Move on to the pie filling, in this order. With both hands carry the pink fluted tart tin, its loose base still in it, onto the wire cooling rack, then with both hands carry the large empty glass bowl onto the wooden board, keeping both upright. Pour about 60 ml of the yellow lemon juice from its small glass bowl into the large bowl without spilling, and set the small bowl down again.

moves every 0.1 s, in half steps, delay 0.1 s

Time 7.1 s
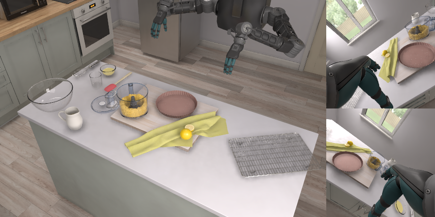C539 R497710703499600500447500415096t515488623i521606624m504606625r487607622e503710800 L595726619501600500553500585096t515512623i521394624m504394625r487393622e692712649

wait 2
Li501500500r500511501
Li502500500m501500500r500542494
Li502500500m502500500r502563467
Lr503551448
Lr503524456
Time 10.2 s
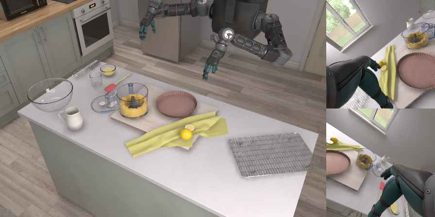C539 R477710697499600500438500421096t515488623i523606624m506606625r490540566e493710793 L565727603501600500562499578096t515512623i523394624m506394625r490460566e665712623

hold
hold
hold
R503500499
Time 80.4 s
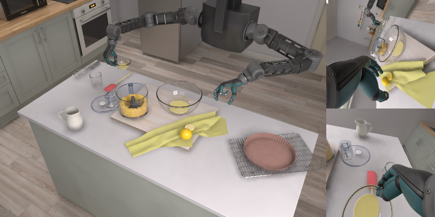C539 R412759691535594497413532463000t515539624i522552625m504550625r489543620e475716770 L579746565470584455592513462054t514488624i524419625m506419626r490460566e700709604

R419536580500524500500
R418534581500524500500
R421536580500524500500i498484492r500497498
R425540575501524498500
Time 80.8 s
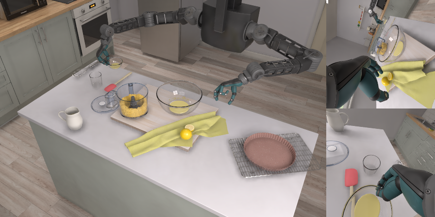C539 R396766708535593491408532477000t515539624i517552625m504550625r488542619e475717771 L579746565470584455592513462054t514488624i524419625m506419626r490460566e700709604

R434546566501522498500
R454558545502514501500i503486494r501500500
R474566525502508501500
R491564507501502496500
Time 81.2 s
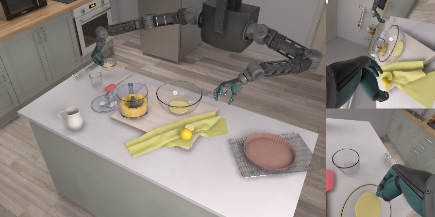C539 R388776716534593488406532486000t515539624i518553625m504550625r489542619e475720766 L579746565470584455592513462054t514488624i524419625m506419626r490460566e700709604

R497550501499500491500i501485493
R498532499499500491500
R497520501499500491500
R498510499500500494500
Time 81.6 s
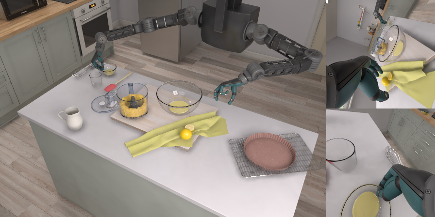C539 R387785716540591487409538486000t515540624i517553625m504550625r489542619e474723760 L579746565470584455592513462054t514488624i524419625m506419626r490460566e700709604

hold
hold
hold
R500498500498500499500t501521491i502487494m501490494r500501500
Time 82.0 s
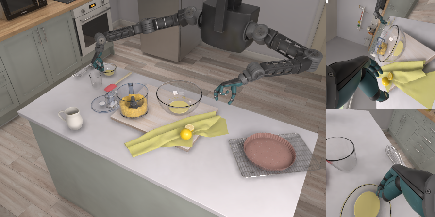C539 R387785716541591488409539486000t515540624i517553625m504550625r489542619e474724758 L579746565470584455592513462054t514488624i524419625m506419626r490460566e700709604

R500496500t500507498i501496499m500497499r499500500
Rt500499500i500501500m500501500r500501500
R499496502t500497500i499503500m501504500r500503500
R500490500t500496500i498505500m500505500r500504500
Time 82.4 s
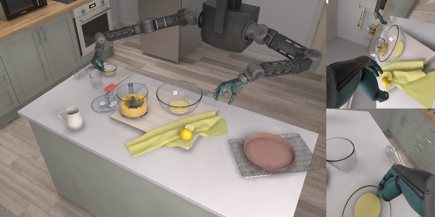C539 R387784716541590487409539485001t514537624i518555625m503552625r489544619e474723759 L579746565470584455592513462054t514488624i524419625m506419626r490460566e700709604

R500478500t500484500i499520501m500518501r500522503
R500462500t501479500i501522500m500519500r499532503
R502450501t501484500i502514500m500515500r500526502e498476518
R509440499i503507500m501511500
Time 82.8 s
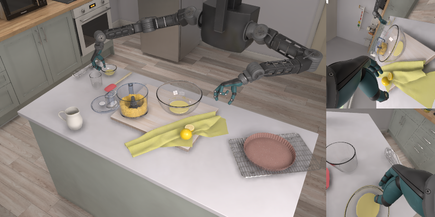C539 R388776716541590487409539486041t515517624i518575625m503572625r488575622e473721761 L579746565470584455592513462054t514488624i524419625m506419626r490460566e700709604

R517432500t500498500i503502500r500505499
R530426500
R540422499r499501500
R544424501
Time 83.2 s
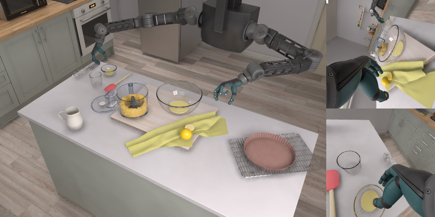C539 R393763716540591487409539486046t515516624i521577625m504577626r488578621e475715770 L579746565470584455592513462054t514488624i524419625m506419626r490460566e700709604

R540432499
R532452501
R520468498
R510486501
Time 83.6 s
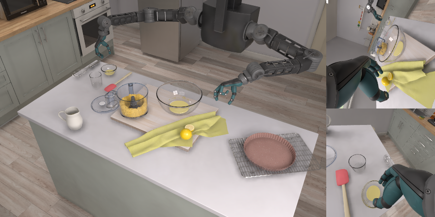C539 R399753716540591487409539486046t515516624i521577625m504577626r487578622e477710777 L579746565470584455592513462054t514488624i524419625m506419626r490460566e700709604

hold
R500500500
hold
hold
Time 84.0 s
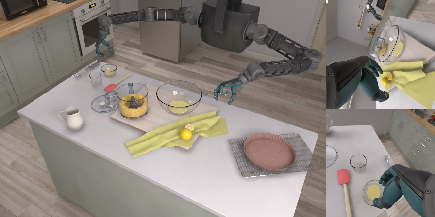C539 R400752715541590487409539486046t515516624i521577625m504577626r487578622e477710777 L579746565470584455592513462054t514488624i524419625m506419626r490460566e700709604

hold
hold
hold
hold
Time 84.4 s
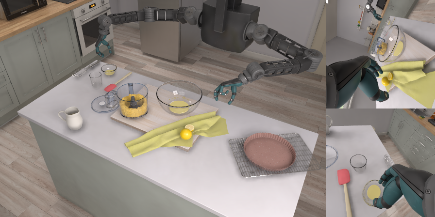C539 R400752716541590487409539486046t515516624i521577625m504577626r487578622e477710777 L579746565470584455592513462054t514488624i524419625m506419626r490460566e700709604

hold
hold
hold
hold
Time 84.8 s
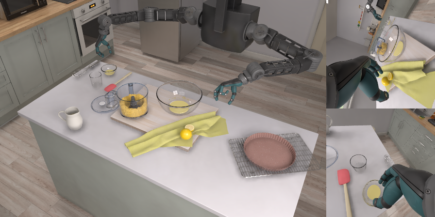C539 R400752716541590487409539486046t515516624i521577625m504577626r487578622e477710777 L579746565470584455592513462054t514488624i524419625m506419626r490460566e700709604

hold
hold
hold
hold
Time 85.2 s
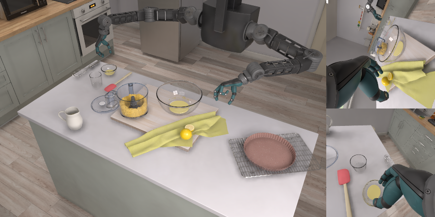C539 R400752716541590487409539486046t515516624i521577625m504577626r487578622e477710777 L579746565470584455592513462054t514488624i524419625m506419626r490460566e700709604

done
